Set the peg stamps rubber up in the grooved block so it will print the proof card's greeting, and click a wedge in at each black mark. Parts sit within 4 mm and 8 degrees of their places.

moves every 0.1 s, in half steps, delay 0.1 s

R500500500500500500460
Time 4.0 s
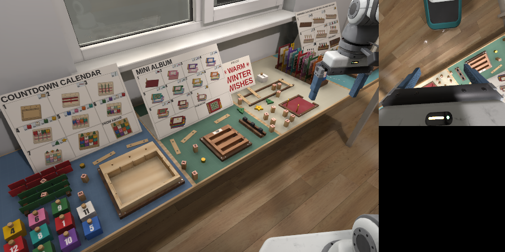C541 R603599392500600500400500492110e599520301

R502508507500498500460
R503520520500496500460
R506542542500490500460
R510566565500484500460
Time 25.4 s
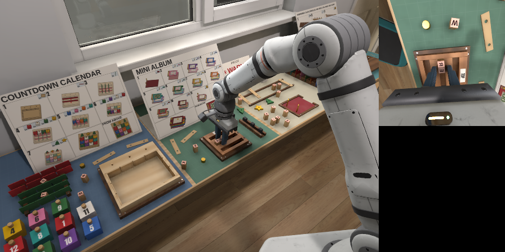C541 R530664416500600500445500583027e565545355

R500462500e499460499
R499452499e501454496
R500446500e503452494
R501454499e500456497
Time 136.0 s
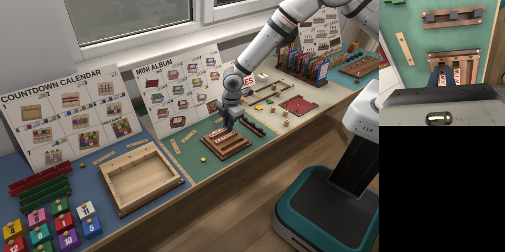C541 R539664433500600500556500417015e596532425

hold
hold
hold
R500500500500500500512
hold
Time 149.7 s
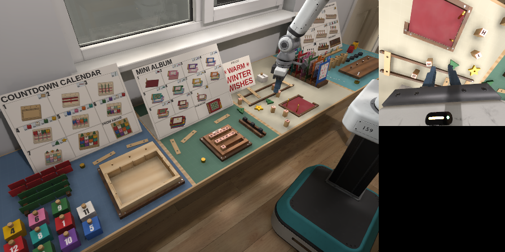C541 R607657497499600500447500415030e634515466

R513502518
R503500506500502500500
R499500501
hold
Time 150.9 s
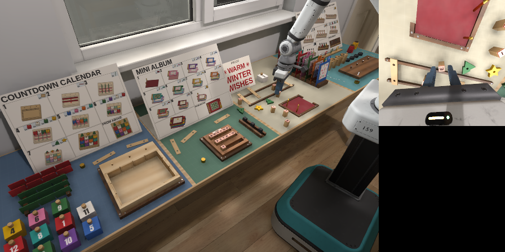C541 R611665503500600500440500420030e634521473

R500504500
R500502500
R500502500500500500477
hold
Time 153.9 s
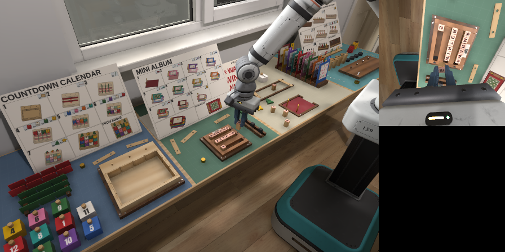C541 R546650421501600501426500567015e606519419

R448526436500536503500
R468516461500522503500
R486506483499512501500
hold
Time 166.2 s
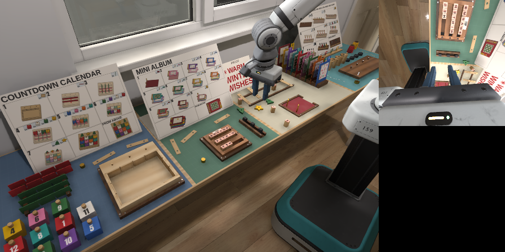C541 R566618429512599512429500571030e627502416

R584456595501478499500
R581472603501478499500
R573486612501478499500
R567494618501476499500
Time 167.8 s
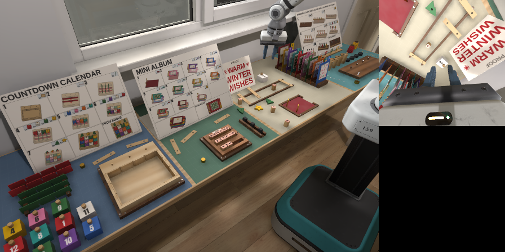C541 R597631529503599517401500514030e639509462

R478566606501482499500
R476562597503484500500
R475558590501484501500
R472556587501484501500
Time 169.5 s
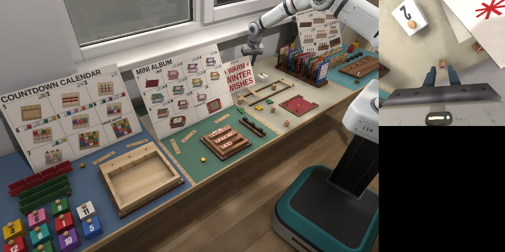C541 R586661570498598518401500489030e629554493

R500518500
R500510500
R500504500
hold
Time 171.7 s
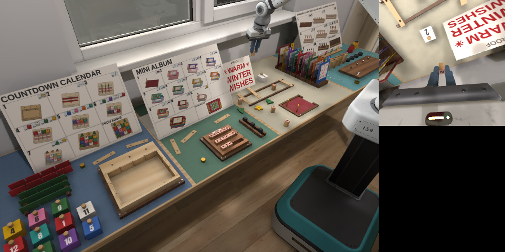C541 R586632555495598517404500470015e634526479

R498476384499460499500
R495486373499456499500
R492496367500452500500
R488500366499452501500
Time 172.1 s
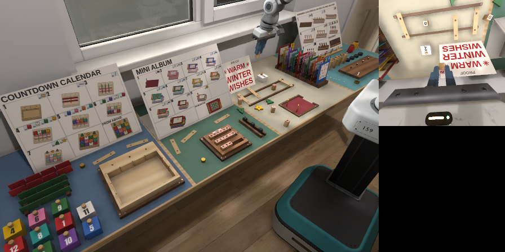C541 R586626530490598515418501443015e638511464

R483502367497454500500
R479500369499454499500
R474502369499452499500
R469506368499452499500
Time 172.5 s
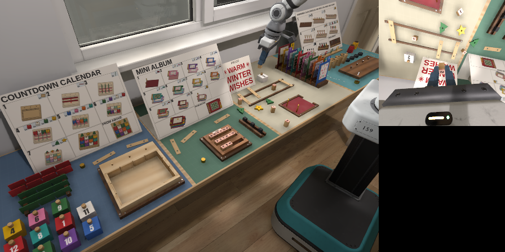C541 R583626501486598511442501418015e640503450

R466512370499452501500
R461520373499454501500
R458530376499454499500
R453540379499454499500
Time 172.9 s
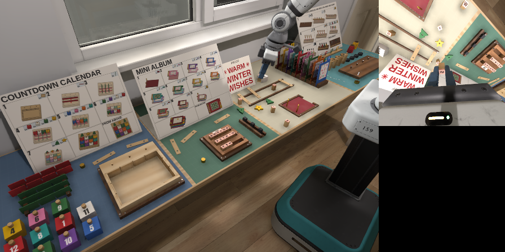C541 R575628473483598505475501403015e637500439

R448546384499456501500
R446548386499456501500
R441550388499456501500
R439552391497456500500
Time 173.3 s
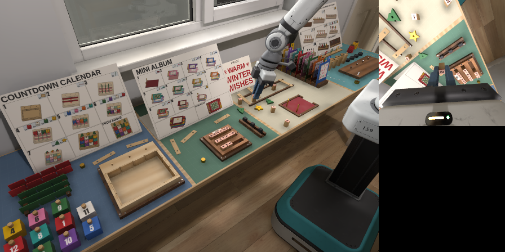C541 R565637448483599499508501400015e626504431

R434552395497458500500
R433550399499458501500
R438544412499462501500
R446536429499470501500
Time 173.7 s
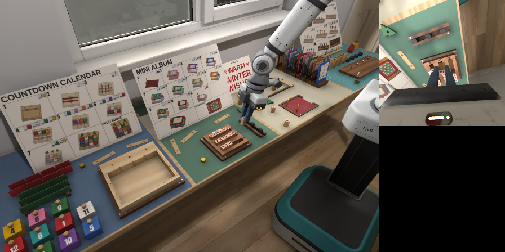C541 R551648425484599493540500408015e612513422

R461526451500480500500
R475516471500488500500
R488508486499494501500
hold
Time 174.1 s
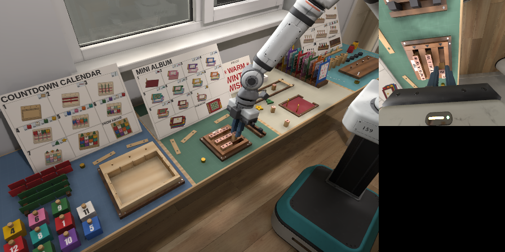C541 R543654414486599491554500416015e605520417

hold
hold
R500506500
R501514501
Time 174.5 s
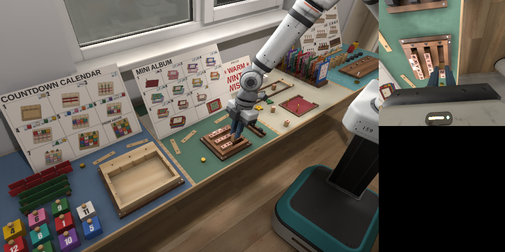C541 R542654413485598490555500417015e604521417

R500522500
R500524500
R500522500
R499520499
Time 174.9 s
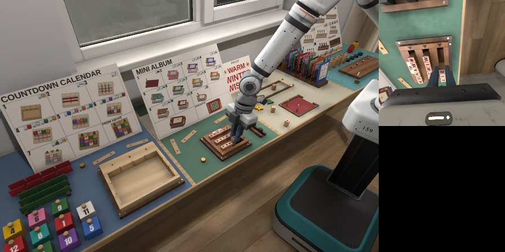C541 R542659413485598490555500417015e602523417

R499518499
R499516499
R500510500
R500506500
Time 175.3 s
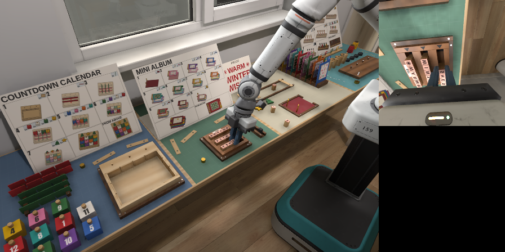C541 R542663413485598490555500417015e600526417

hold
hold
R500502500500498500512
hold
hold
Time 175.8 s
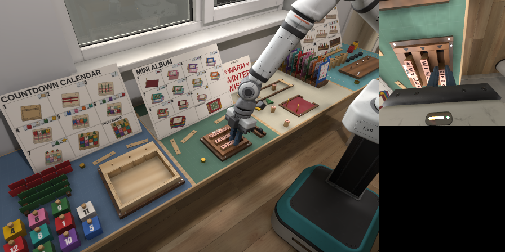C541 R542663413485598490556500417015e600527417

hold
hold
hold
hold
hold
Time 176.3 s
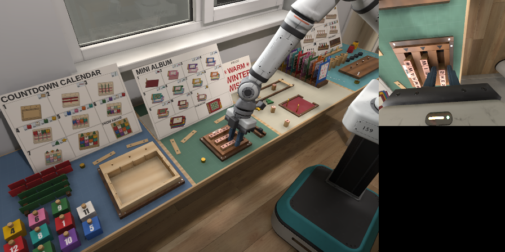C541 R542664413485598490556500417027e599527417

R500482500
R503464503
R513452512501494499500
R526452528503488497503
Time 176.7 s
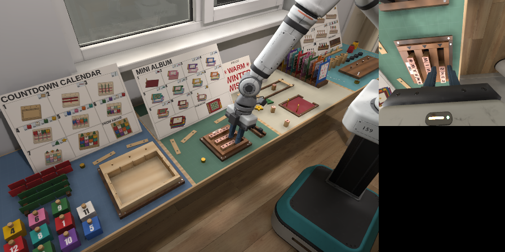C541 R543658414486598490556500417027e601524417

R548468551503476497500
R569488575504466496500
R584500592506458494500
R594502599508454494500
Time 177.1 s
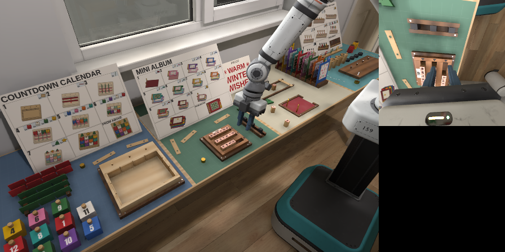C541 R555653426490599490572500431030e609517423

R598500603508452494500
R598502606508452494500
R597508607510452496500
R594514604510452496500
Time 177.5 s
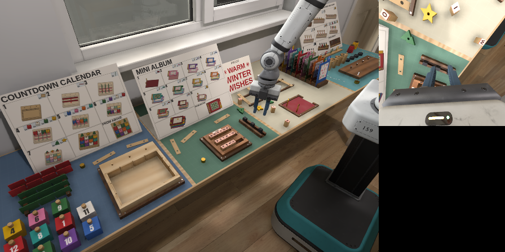C541 R576653449497600493592500461030e616513436

R588518596510456496500
R577520585510462498500
R553516560507472498500
R533510538504482499500
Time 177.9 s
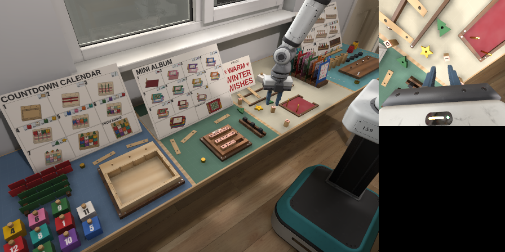C541 R594657468499600498600501490030e623512448

R513504518504492499500
hold
R500500500
hold
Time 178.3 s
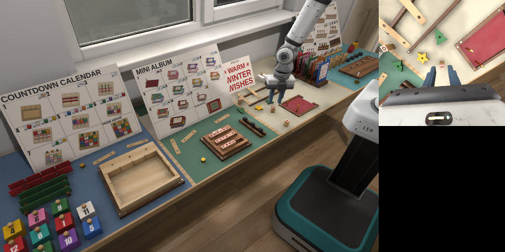C541 R596658471500600500600500496030e624513452

R500502500
R500510500
R500520500
R500526500
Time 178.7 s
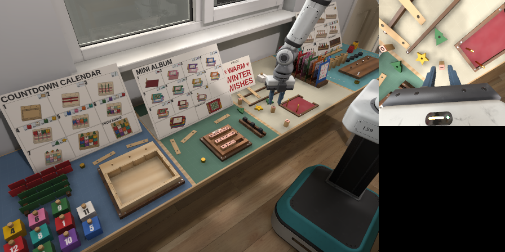C541 R597660471500600500600500496030e623513452

R500524500500502500500
R500520500
R500516500
R500512500
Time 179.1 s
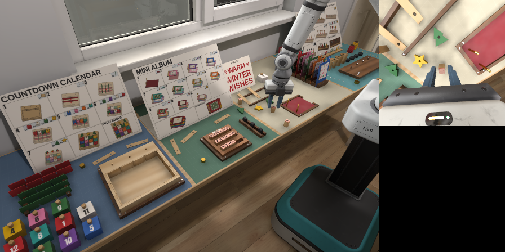C541 R596664471500600500600500495030e620517454

R500506500
hold
R500500500500500500477
hold
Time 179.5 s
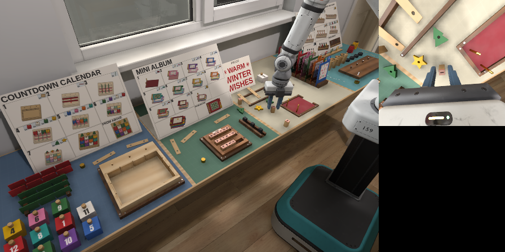C541 R596666471500600500600500495030e619518455

hold
hold
hold
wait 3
R500482500
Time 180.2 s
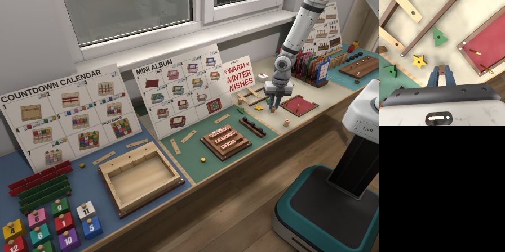C541 R596666471500600500600500495015e619519455

R499462499
R496436493500502500500
R487422485500506500500
R468436464500518500500
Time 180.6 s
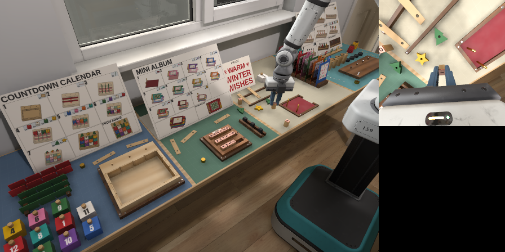C541 R596658471500600500600500494015e624513451

R447462440500528500500
R424484418499538501500
R411494403499546501500
R408500394497550500500
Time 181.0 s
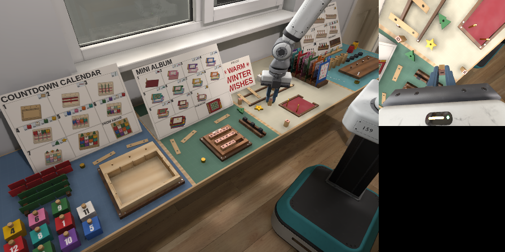C541 R585648459500600501597500475015e624507439

R406504393497552500500
R405510394499552501500
R405516394499550501500
R413524403499546501500
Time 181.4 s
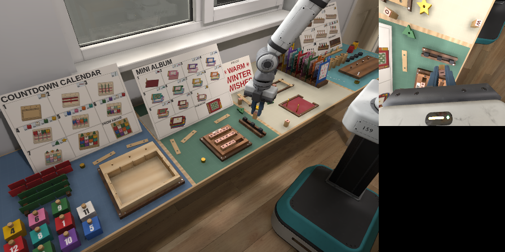C541 R564649436500600501580500440015e614512426

R423528415499542501500
R445524439499530501500
R467516462499518501500
R484506485499508501500
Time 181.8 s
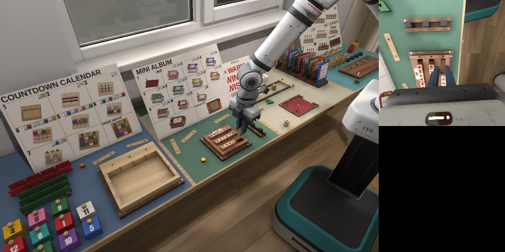C541 R548654418501600501559500419015e604521416

hold
hold
hold
R500508500
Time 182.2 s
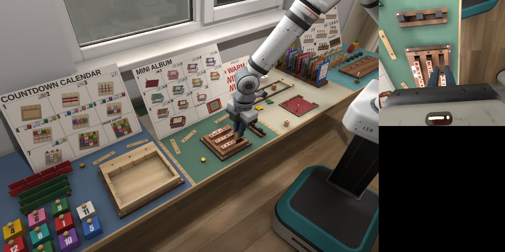C541 R546655416500600500556500417015e603522415

R499516501
R497520500
R499522499
R501524499
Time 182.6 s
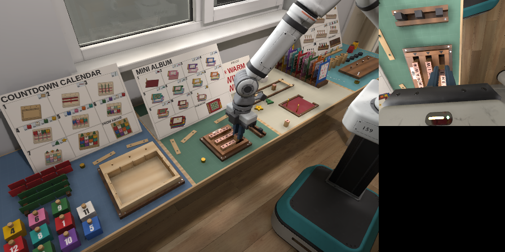C541 R546658416500600500556500417015e601524415

R500522500
R497518500
R497514500
R500510500
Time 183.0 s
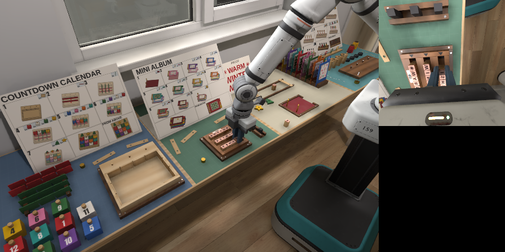C541 R546663416500600500556500417015e599527415

R500506500500502500500
hold
hold
R500500500500500500512
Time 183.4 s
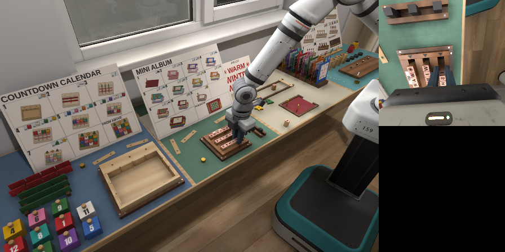C541 R546664416500600500555500417015e598529414

hold
hold
hold
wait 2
R500484500
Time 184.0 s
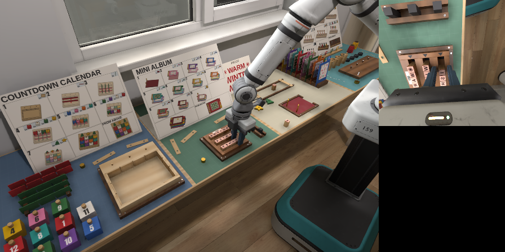C541 R546664416500600500555500417027e598529414

R501466501
R514452508500498500500
R536450518501498499503
R564466531503498494500
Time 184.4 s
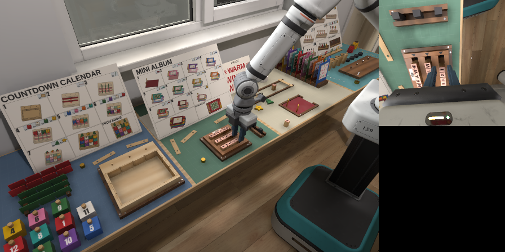C541 R547658416500600500556500417027e602524415

R591486546504496493500
R611498557505494491500
R623500563507494490500
R629504566507494490500
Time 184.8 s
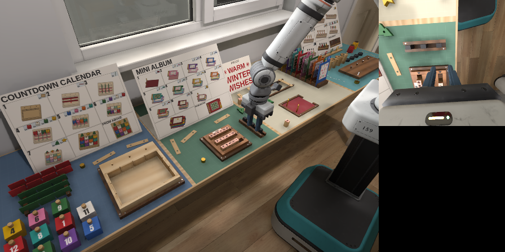C541 R565653426505600503558500419030e610515419

R627508564508494491500
R617514560508494491500
R601520550505496491500
R571518535504498493500
